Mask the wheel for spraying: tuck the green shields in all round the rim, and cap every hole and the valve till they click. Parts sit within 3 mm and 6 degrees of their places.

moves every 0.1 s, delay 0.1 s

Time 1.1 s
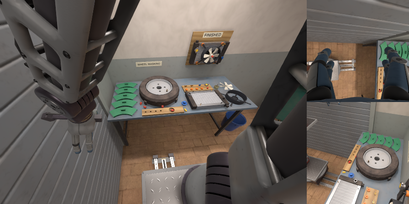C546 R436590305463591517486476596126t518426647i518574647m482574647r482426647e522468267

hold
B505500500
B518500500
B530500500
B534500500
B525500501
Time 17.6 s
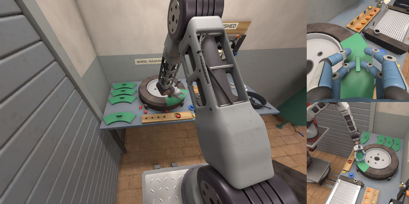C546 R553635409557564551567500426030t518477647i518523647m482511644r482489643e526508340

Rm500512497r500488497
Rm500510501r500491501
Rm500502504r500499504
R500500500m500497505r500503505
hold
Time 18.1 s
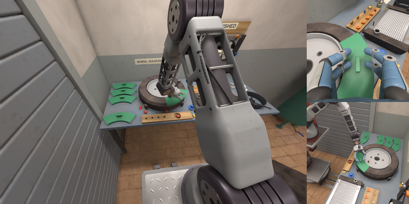C546 R553635409557564551567500426030t518477647i518523647m482524645r482477644e526508340

Rr500504502
Rm500498501
hold
hold
R499491500t500499500i500501500m500504500r500496500
R496482500t500496500i500504500m500507500r500492500
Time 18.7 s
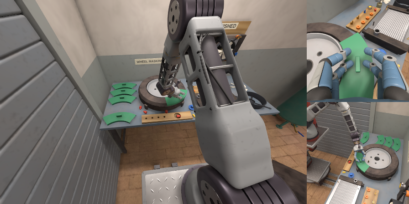C546 R553635409557564551567500426030t518477647i518523647m482520647r482480646e526508340

R485479501499497500500t500492500i500508500m500510500r500489500
R472482504499494501500t500490500i500510500m500512500r500488500
R458482505499491501500t500489500i500512500m500512500r500488500
R448481506499489500500t500491500i500510500m500510500r500490500
R441481506499487500500
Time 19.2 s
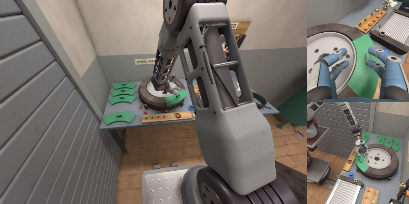C546 R539625411551565556574500433053t518465647i518534647m482534647r482466646e523502333

R439482507499487501500i500503500
R438485507499487501500
R437489507499486500500
R437494507499486500500
R437497506500486501500
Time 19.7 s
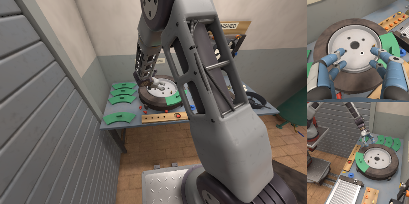C546 R503617415535567566589498454062t518461647i518539647m482539647r482461646e508499325

R437499507500486501500
R436500507500485501500
R436501507500485500500
R436500506501485500500
R437500506501486501500
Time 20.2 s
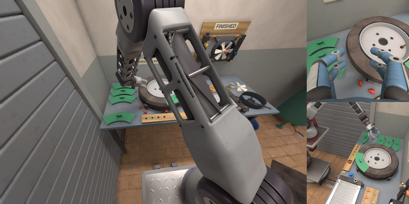C546 R472616419519567572597499476062t518461647i518539647m482539647r482461646e499503323

R437500507501486501500
R439500507501486501500
R443500506501486501500
R451499505501488501500
R460500504501490500500
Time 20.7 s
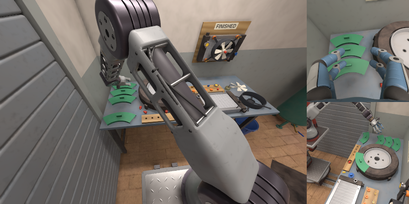C546 R440616422500566576600500501062t518461647i518539647m482539647r482461646e488511322

R471500503501493500500
R481500502501495501500
R491500501
hold
hold
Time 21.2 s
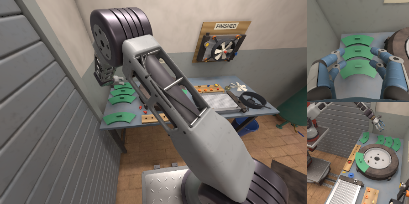C546 R429616423492564576600500510062t518461647i518539647m482539647r482461646e484516322

hold
R500502501
R500507502e499506504
R500514503e499510506
R500521503e498514508
R500523500e497516508
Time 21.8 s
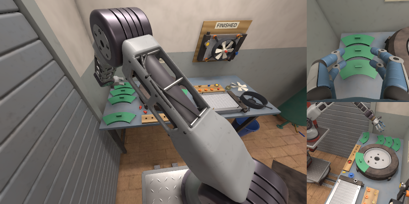C546 R429617422492565576600500510062t518461647i518539647m482539647r482461646e484516322

R500525500e497517508
R500522500e498515507
R500518500e499513505
R500517500e499513505
R500518500e499514505
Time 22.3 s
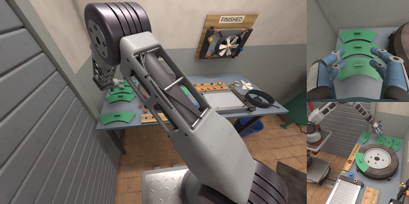C546 R430618416492564576600500510062t518461647i518539647m482539647r482461646e483513320

R500520499e499515504
R500521499e499516504
R500521499e499516504
R500520499e499516504
R500520498e499516503
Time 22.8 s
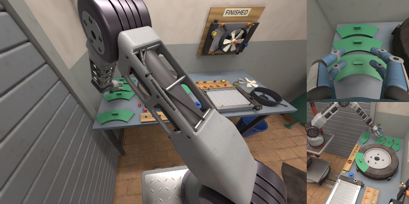C546 R430618410492564576599500510062t518461647i518539647m482539647r482461646e483511317

R501517498e500515502
R500511498e501510501
hold
hold
hold
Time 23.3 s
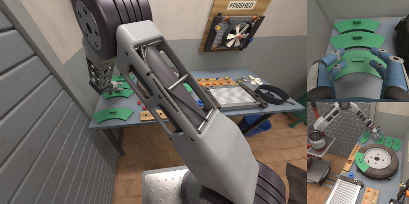C546 R431616406492564576600500510062t518461647i518539647m482539647r482461646e484508314

hold
hold
R500506504t500503500i500497500m500497500r500503500
R500512508t500505499i500493499m500493499r500507499
R500515510500499500500t500516497i500477495m500477495r500523496
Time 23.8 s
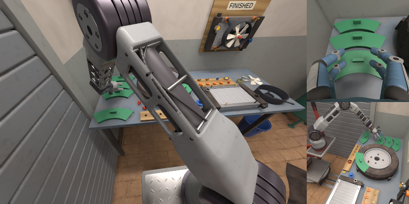C546 R431619408492565576600500510057t518463647i518536647m482536647r482463646e483510316

R499513509501499500500t500501500i500498500m500498500r500502500
R500512508i500505501m500505501r500496501
R500510506m500512502r500488502
R500506503r500494501
Rm500502500
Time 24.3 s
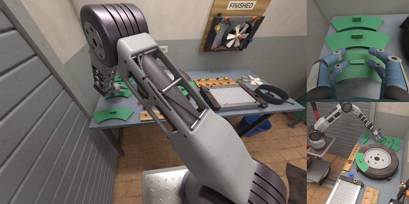C546 R430624411492564576599500511054t518465647i518535647m482535646r482464647e482515319

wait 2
Rm500490500r500510500
Rm500484501r500517501
Rm500484501r500517501
Rm500483500r500517500
Rm500482499r500519498
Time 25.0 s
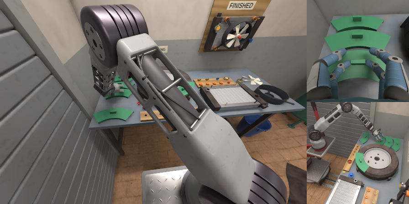C546 R430624411492564576599500511055t518464647i518536647m482526648r482474649e482514319

Rm500480498r500521497
Rm500480496
Rr500520495
hold
hold
R500492500
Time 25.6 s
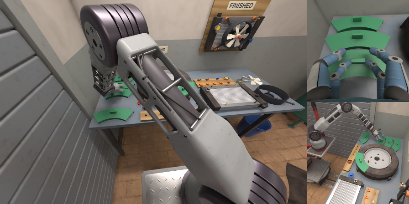C546 R430624411492564576599500511055t518464647i518536647m482526651r482475651e482514319

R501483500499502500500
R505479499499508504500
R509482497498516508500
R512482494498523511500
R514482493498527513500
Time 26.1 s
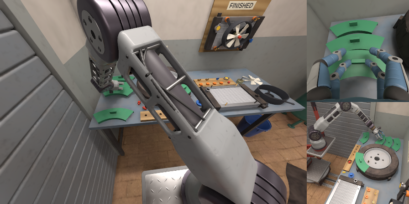C546 R432616411497565576600506499055t518464647i518536647m482526651r482475651e483510316

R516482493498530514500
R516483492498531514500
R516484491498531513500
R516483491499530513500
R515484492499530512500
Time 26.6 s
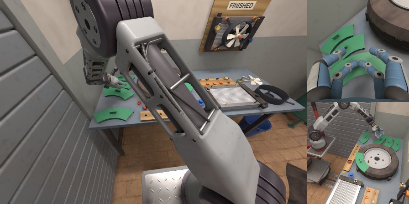C546 R441607407519569569581528449055t518464647i518536647m482508646r482493646e484506313

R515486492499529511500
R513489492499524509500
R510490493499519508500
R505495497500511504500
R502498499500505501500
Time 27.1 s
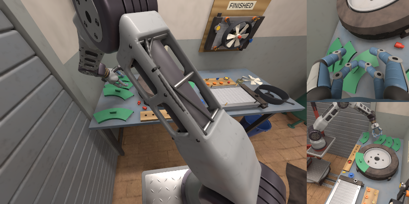C546 R449600402535576555541540418055t518464647i518536647m482507646r482493646e486504313

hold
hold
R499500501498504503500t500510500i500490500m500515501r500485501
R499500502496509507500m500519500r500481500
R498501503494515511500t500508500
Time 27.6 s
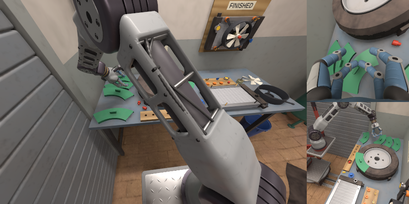C546 R449600402536578551535540415047t518469647i518532647m482513647r482488646e486505314

R497502502492521514500r500490500
R496502502491525516500
R496501503490528518500
R495502503490529518500
R495503502490530517500
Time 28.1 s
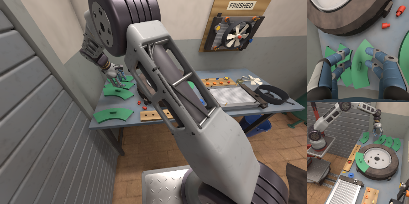C546 R447601402529591528492531405036t518474647i518526647m482526646r482475647e488509320

R495503501490531515500
R495504501490531515500
R495505501491531514500
R495505501491531514500
R496506501490532513500
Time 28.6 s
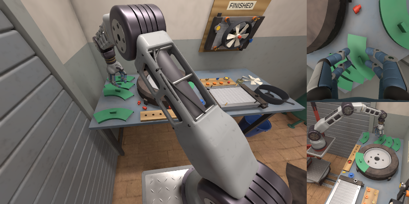C546 R444603402509600500437506423036t518474647i518526647m482526646r482475647e492515329

R496506501489532512500
R496506500489532512500
R496506500489532512500
R496505501489532511500
R496506501488532510500
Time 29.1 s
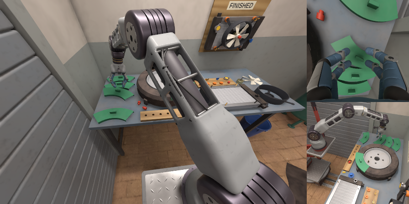C546 R441607402478596483406475478036t518474647i518526647m482526646r482475647e500517336

R496505502488532510500
R496505502488532510500
R497505502487531510500
R497505502487531509500
R497505503486532509500
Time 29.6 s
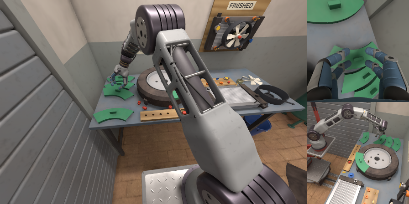C546 R438609403454587482414461534036t518474647i518526647m482526646r482475647e506515337

R497504503486532509500
R498506503486531510500
R498506503486531510500
R499505504485531509500
R499505504484530509500
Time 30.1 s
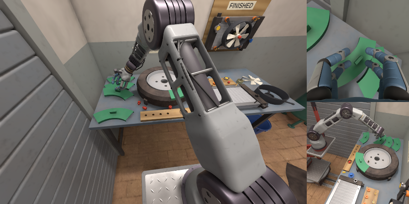C546 R436611405431573497461467586036t518474647i518526647m482526646r482475647e511511337

R499505504485529510500
R499506503486527509500
R500504502488524508500
R500504502490519507500
R500502502494514506500
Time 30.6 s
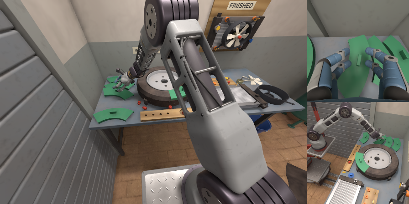C546 R435614407424563514507487599036t518474647i518526647m482526646r482475647e511509336

R500502502496509504500
hold
R500500500500501501500
hold
R500500499500500500500
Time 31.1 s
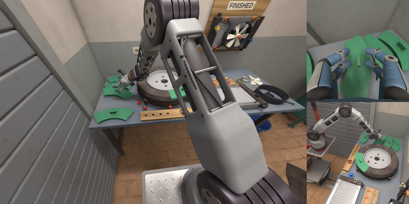C546 R436614408422559521522495597036t518474647i518526647m482526646r482475647e511509335

hold
R500500500
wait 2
R496506502t500502500i500498500m500499500r500502500
R493512504501500500500t500501500i500499500m500499500r500501500
R492515504t500510497i500486496m500487497r500514496
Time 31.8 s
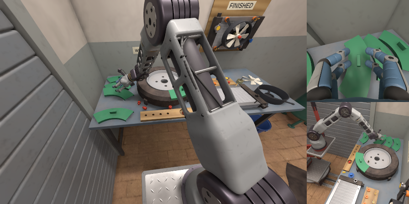C546 R435615408422559521522495597036t518474647i518526647m482526646r482475647e511510336

R493513504t500501500i500499500m500499500r500501500
R493512503t500502500i500497500m500498500r500502500
R494510502t500497502i500505502m500503502r500495502
Rt500499501
R499502501t500499500
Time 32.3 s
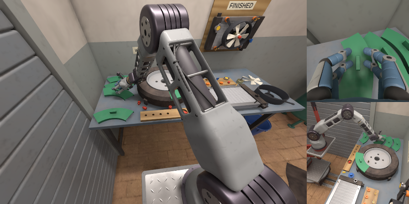C546 R431622410422559521522494597028t518478647i518522646m482523646r482479646e507516338

R500501500i500501500
hold
Rm500492500r500509500
Rm500476492r500524492
Rm500476491r500524491
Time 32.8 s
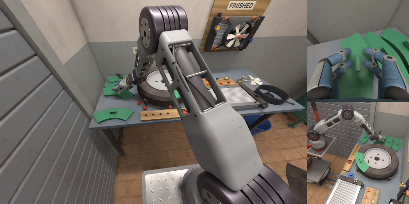C546 R431622410422559521522494597030t518477646i518523647m482522647r482478647e507516338

Rm500480491r500519491
Rm500476486r500524486
hold
hold
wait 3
R500490500
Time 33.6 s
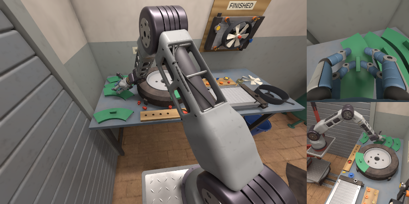C546 R431622410422559521522494597030t518477646i518523647m482511644r482489644e507516338

R500480500500501500500
R500471500500502500500
R501466500500504500500
R505456502499506500500
R512451503499508499500
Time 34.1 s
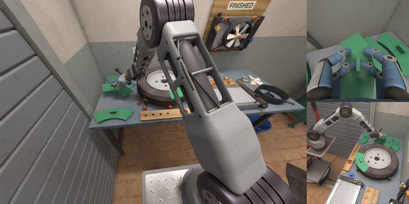C546 R431609410423559525526494596030t518477646i518523647m482511644r482489644e510505332

R523455506499509499500
R533465509499509499500
R536480511499508500500
R532490509499506500500
R520498505
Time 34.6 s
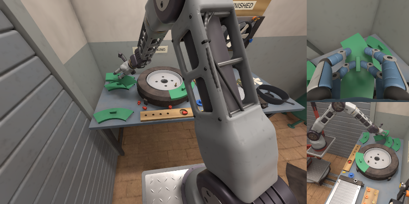C546 R444591414428560534539495592030t518477646i518523647m482511644r482489644e518495325

hold
hold
hold
R516499505500503500500
R534499510499506500500
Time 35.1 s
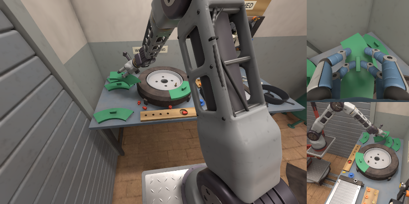C546 R449591415429560536542496591030t518477646i518523647m482511644r482489644e520494324

R549498514499508500500
R555500515499509499500
R561500516499510499500
R562500517499511499500
R562500517499511499500
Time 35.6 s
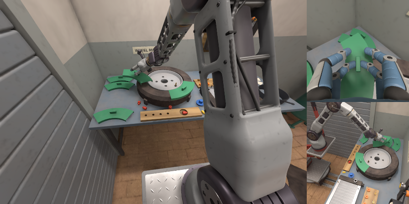C546 R477591423435561546556497583030t518477646i518523647m482511644r482489644e534490324

R561500517499510500500
R561500517499510500500
R562500517499511499500
R562500516499511499500
R562501517499511500500
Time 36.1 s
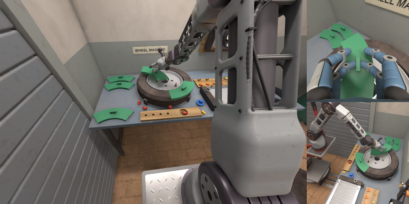C546 R510591432446563556571498571030t518477646i518523647m482511644r482489644e547490325

R561502517499511500500
R561503517499511500500
R561503516499511500500
R561504516499511499500
R559505516499510499500
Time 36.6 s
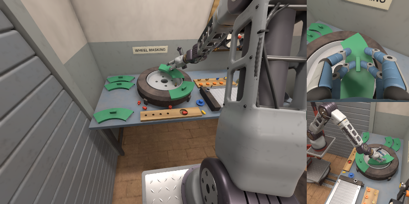C546 R543592441457564564583500556030t518477646i518523647m482511644r482489644e559493328

R555505515499510500500
R547503513500509500500
R538503510500507500500
R527502508500505500500
R518502505500503500500
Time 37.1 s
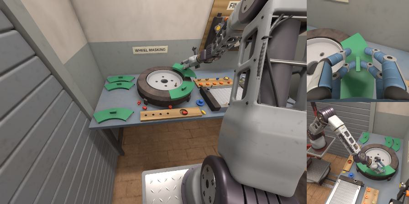C546 R568594447467564569590500543030t518477646i518523647m482511644r482489644e568498331

R509500503
R504500501500501499500
hold
R499500499
hold
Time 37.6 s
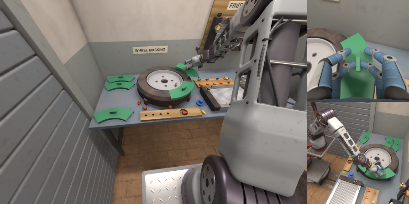C546 R572594448469565570591499541030t518477646i518523647m482511644r482489644e569499331

hold
hold
R494501498
R487502495
R484503493
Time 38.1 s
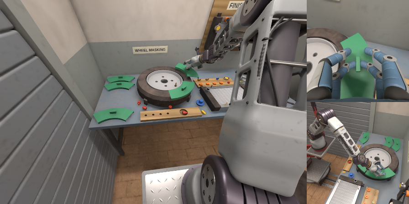C546 R570595448469565570591499541030t518477646i518523647m482511644r482489644e568499331

R485504493
R489507496501500500500
R494509498
R498511499
R499511499
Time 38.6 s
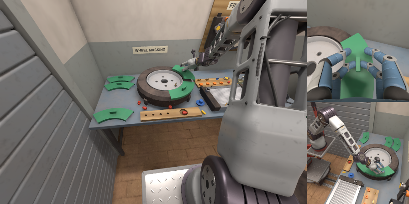C546 R564599445469564571591499541030t518477646i518523647m482511644r482489644e565498331

R500511500
R500509500
R500505500
hold
hold
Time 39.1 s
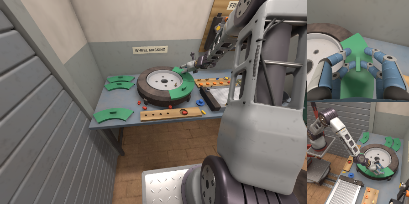C546 R564602445469564571591499541030t518477646i518523647m482511644r482489644e566500333

Rm500515499r500486499
Rm500512497r500488497
Rm500512497r500488497
Rm500509501r500490501
Rm500501504r500498504
Rm500497505r500503505
